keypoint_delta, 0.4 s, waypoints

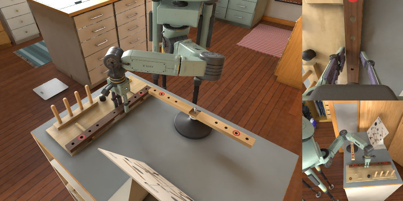R -146 643 676, 0 100 0, 76 0 -65, 44. Base. Camera 685, -2 67 74, 100 2 0

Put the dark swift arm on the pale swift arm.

R501506501499499499499499499 B500500500
